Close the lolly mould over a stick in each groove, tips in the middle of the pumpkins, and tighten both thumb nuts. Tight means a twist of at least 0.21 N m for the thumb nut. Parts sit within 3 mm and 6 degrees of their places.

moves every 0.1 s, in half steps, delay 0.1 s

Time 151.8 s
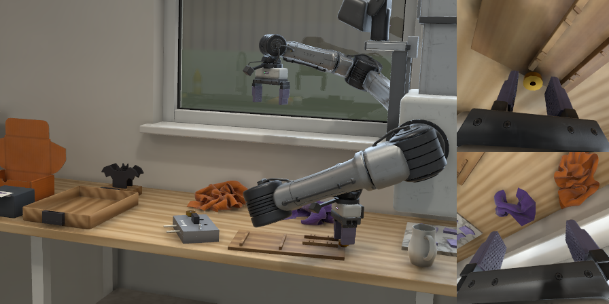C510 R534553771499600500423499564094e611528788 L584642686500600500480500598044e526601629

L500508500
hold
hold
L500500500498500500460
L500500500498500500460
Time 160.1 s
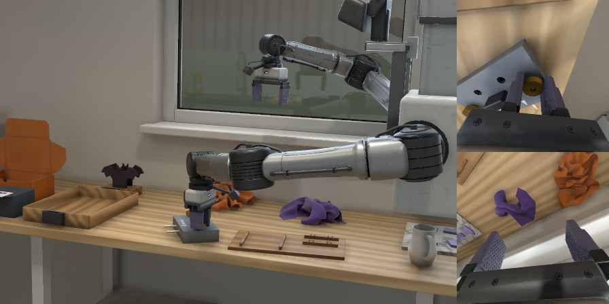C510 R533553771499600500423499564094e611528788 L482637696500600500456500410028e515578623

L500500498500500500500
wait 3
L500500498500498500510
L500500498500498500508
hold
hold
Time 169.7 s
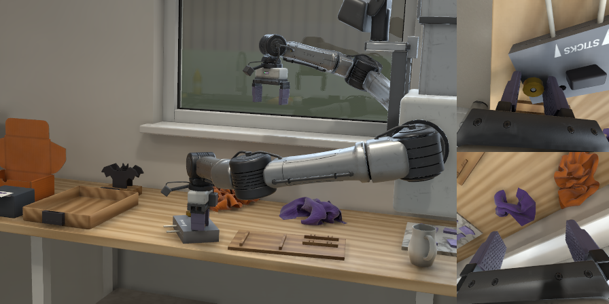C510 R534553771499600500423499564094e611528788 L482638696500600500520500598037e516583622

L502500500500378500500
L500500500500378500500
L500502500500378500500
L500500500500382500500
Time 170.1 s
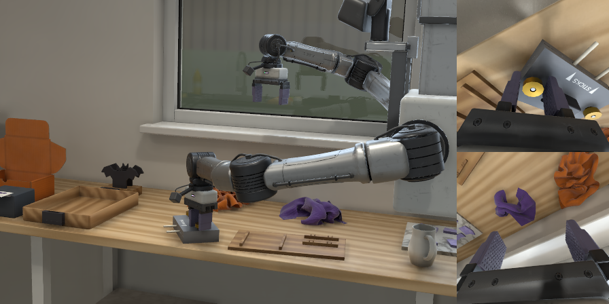C510 R534553771499600500423499564094e611528788 L482638696500600500431500573037e516584622

L500500500500416500500
L498500500500462500500
L500500500
hold
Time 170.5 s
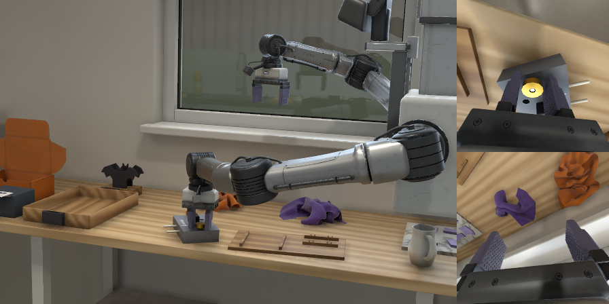C510 R534553771499600500423499564094e611528788 L482638696500600500403500523037e517585623

L500500500500500500463
hold
hold
hold
hold
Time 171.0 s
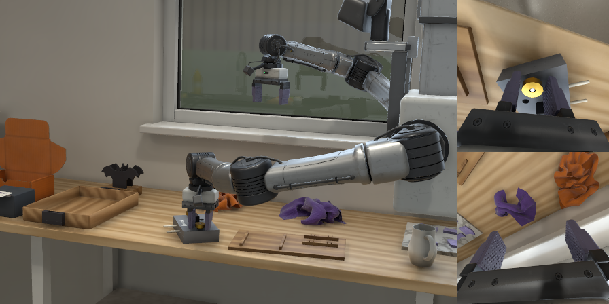C510 R534553771499600500423499564094e611528788 L482638696500600500402500522037e517585623

hold
L500500500500504500500
L500500500500540500500
L500500500500586500500
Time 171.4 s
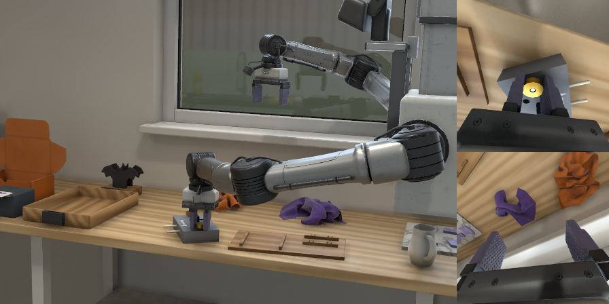C510 R534553771499600500423499564094e611528788 L482638696500600500403500523027e517585623

L500500500500614500500
L500500500500622500500
L500500500500622500500
L500500500500624500500
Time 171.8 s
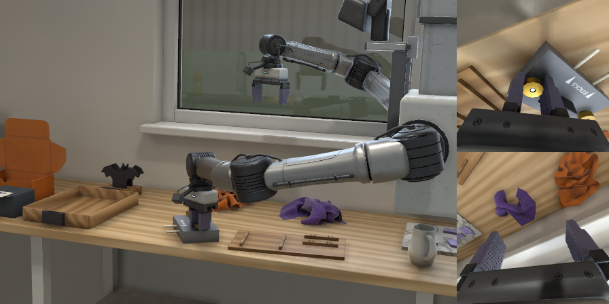C510 R533553771499600500423499564094e611528788 L482638696500600500440500580027e516584623

L500500500500624500500
L500500500500624500500
L500500498500624500500
L500500498500624500500
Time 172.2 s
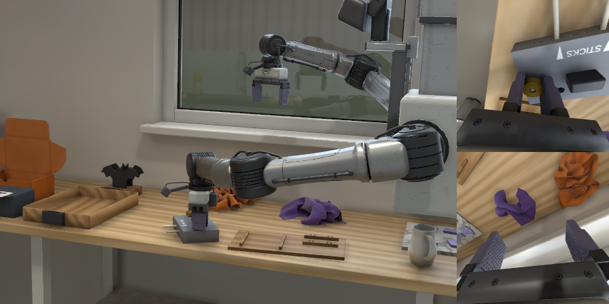C510 R533553771499600500423499564094e611528788 L482638696500600500523500597027e516582623

L500500498500624500500
L500500498500622500500
L500500498500622500500
L500500498500624500500
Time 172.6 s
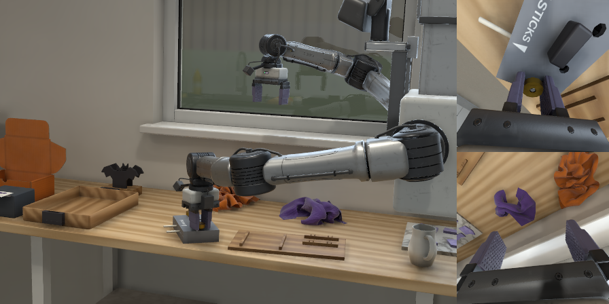C510 R533553771499600500423499564094e611528788 L482638697500600500584500555027e516581623

L500500498500624500500
L499500498500624500500
L499500498500624500500
L499500498500624500500
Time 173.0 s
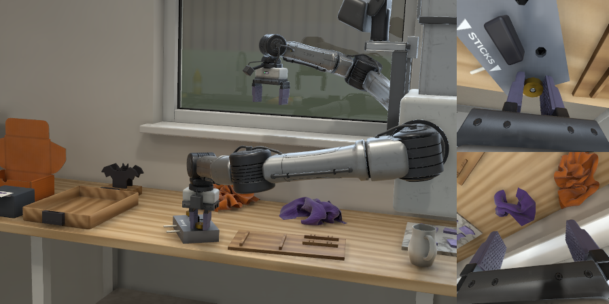C510 R534553771499600500423499564094e611528788 L482638697500600500592500462027e516579623

L499500498500622500500
L499500498500622500500
L499500498500624500500
L499500498500620500500
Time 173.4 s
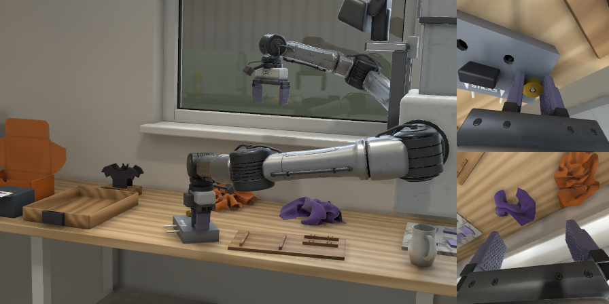C510 R534553771499600500423499564094e611528788 L482638697500600500541500409027e515578623

L498500500500584500500
L498500500500538500500
hold
hold
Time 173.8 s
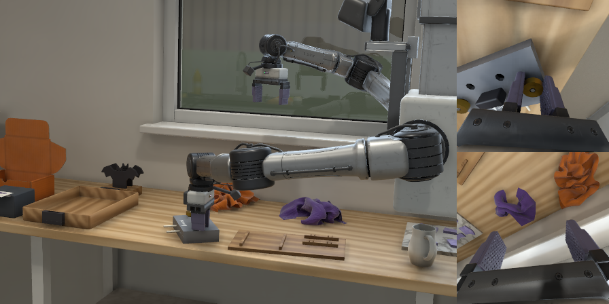C510 R534553771499600500423499564094e611528788 L482638696500600500472500404027e515578623

L498500500500500500510
hold
hold
hold
hold
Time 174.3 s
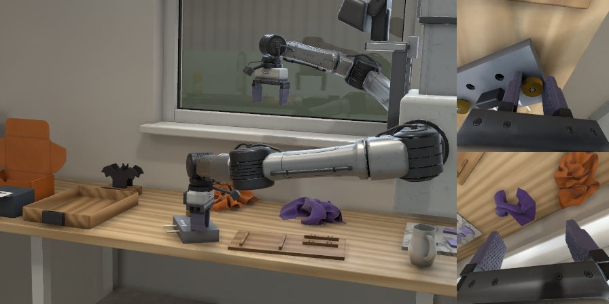C510 R533553771499600500423499564094e611528788 L482638696500600500471500404037e515578623

hold
L502500500500496500500
L500500500500462500500
L500500500500416500500
L500500500500386500500
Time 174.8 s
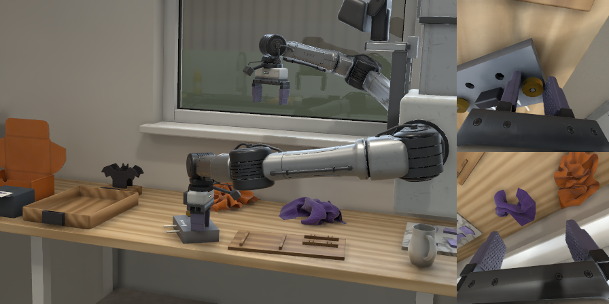C510 R534553771499600500423499564094e611528788 L482638696500600500481500402037e515578623

L500500500500380500500
L500500500500378500500
L500500500500378500500
L500500500500378500500
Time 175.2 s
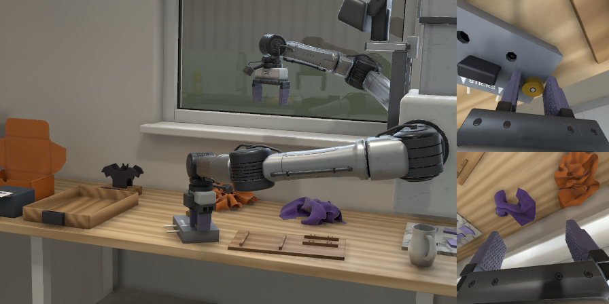C510 R534553771499600500423499564094e611528788 L482638696500600500558500419037e515579623

L500500500500378500500
L500500500500378500500
L500500500500378500500e502512499
L500500500500380500500
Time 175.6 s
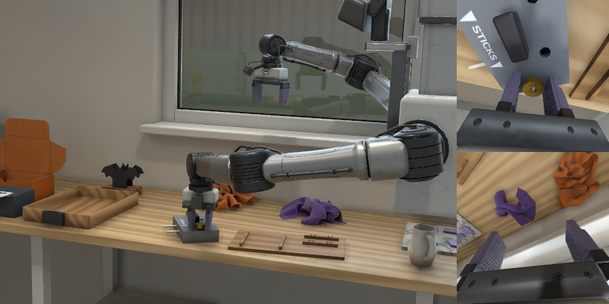C510 R534553771499600500423499564094e611528788 L482638696500600500598500481037e516579623

L500500500500378500500
L500500500500378500500
L500500500500378500500
L500500500500378500500
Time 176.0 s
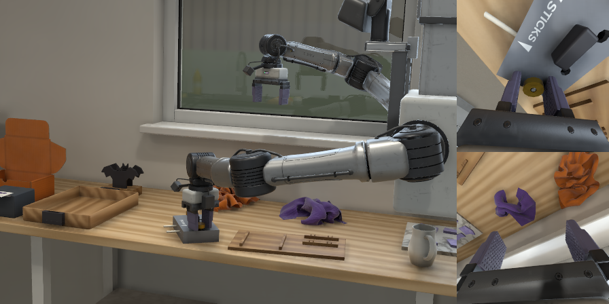C510 R534553771499600500423499564094e611528788 L482638696500600500572500569037e516582623

L500500500500378500500
L500500500500378500500
L500500500500380500500
L500500500500380500500
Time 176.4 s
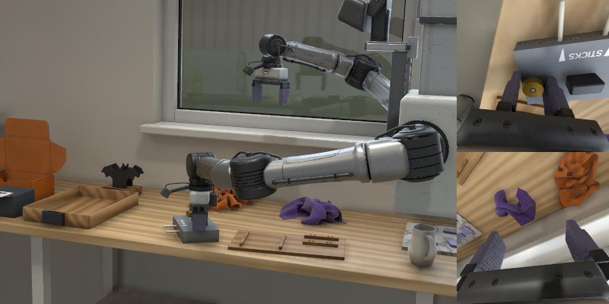C510 R533553771499600500423499564094e611528788 L482638696500600500505500600037e516583623

L500500500500378500500
L500500500500378500500
L500500500500382500500
L502500500500416500500
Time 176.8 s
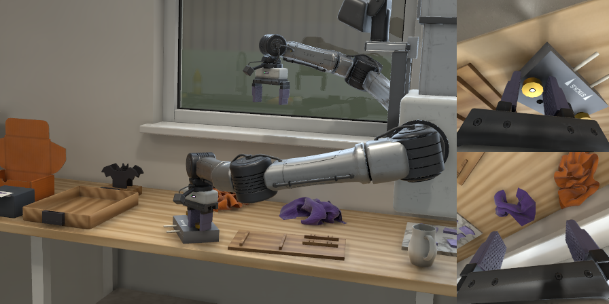C510 R534553771499600500423499564094e611528788 L482638696500600500428500570037e517584622

L500500500500462500500
hold
hold
L500500500500500500463
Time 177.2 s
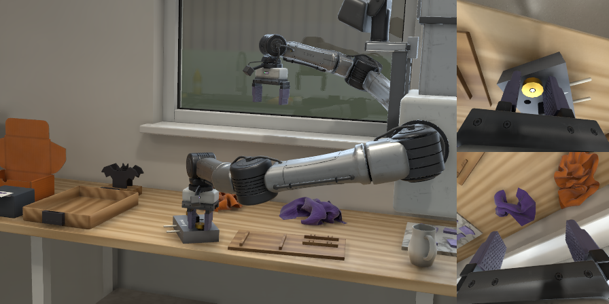C510 R534553771499600500423499564094e611528788 L482638696500600500404500528037e517585622

hold
hold
hold
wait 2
L500500500500504500500
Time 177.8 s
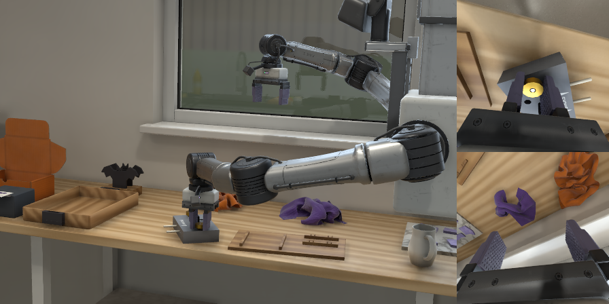C510 R534553771499600500423499564094e611528788 L482638696500600500404500528027e517585622

L500500500500540500500
L500500500500586500500
L500500500500614500500
L500500500500622500500
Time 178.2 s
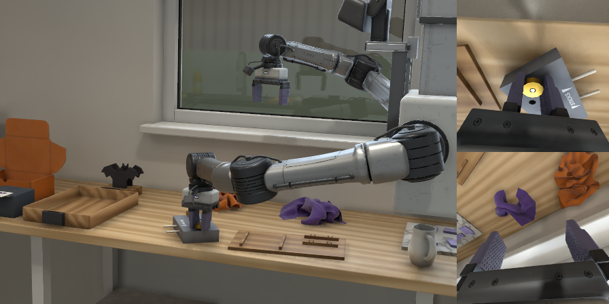C510 R533553771499600500423499564094e611528788 L482638696500600500416500554027e517585622

L500500500500624500500
L500500500500624500500
L500500500500624500500
L500500500500626500500
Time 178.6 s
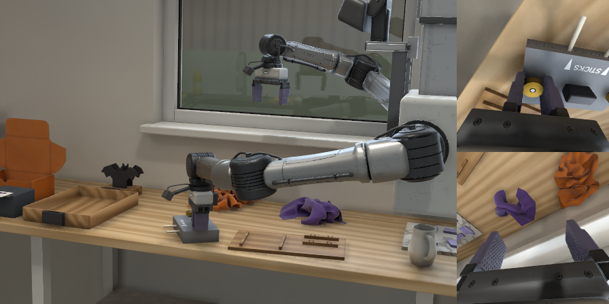C510 R533553771499600500423499564094e611528788 L482638696500600500486500599027e516583623

L500500498500626500500
L500500498500624500500
L500500498500624500500
L500500498500624500500
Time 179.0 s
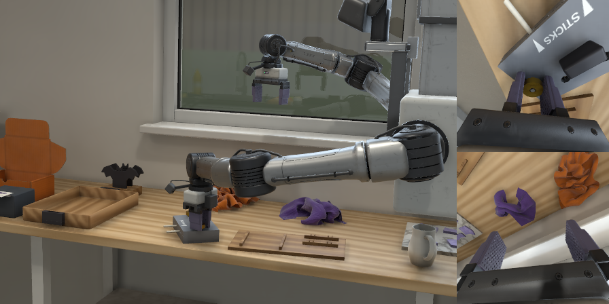C510 R533553771499600500423499564094e611528788 L482638697500600500567500574027e516581623

L500500498500624500500
L500500498500624500500
L500500498500624500500
L499500498500624500500
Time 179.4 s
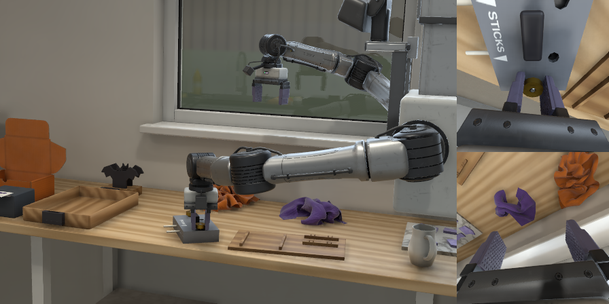C510 R533553771499600500423499564094e611528788 L482638697500600500600500507027e516580623

L499500498500624500500
L499500498500624500500
L499500498500624500500
L499500498500624500500
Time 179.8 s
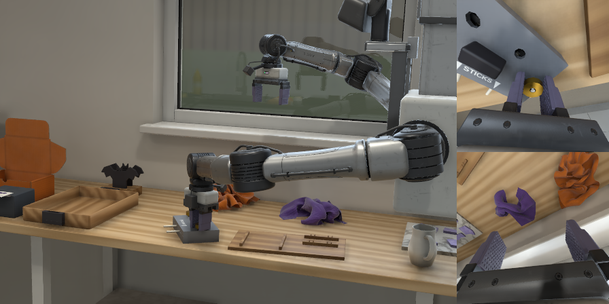C510 R534553771499600500423499564094e611528788 L482638697500600500561500421027e515579623

L499500498500624500500
L498500500500622500500
L498500500500586500500
L498500500500540500500
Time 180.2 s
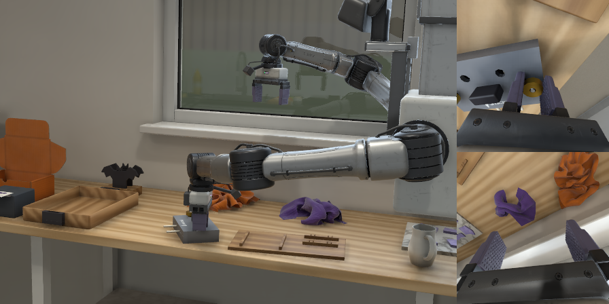C510 R534553771499600500423499564094e611528788 L482638696500600500479500402027e515578623

hold
hold
L498500500500502500512
hold
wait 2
